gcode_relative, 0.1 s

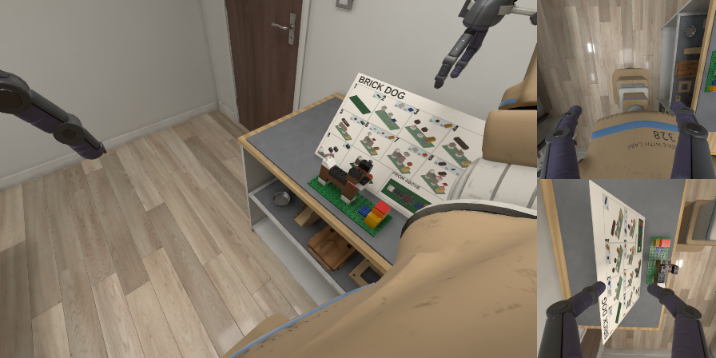R 227 -670 364, 0 0 -100, 0 100 0, 60, tips 0 -39 146, 0 38 147. L 278 51 466, 0 0 -100, 0 -100 0, 126, tips 0 75 146, 0 -74 147. Base. Head -38 48. Camera 81 -52 576, 53 -41 -74, -62 -79 0

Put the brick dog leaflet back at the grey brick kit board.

M2
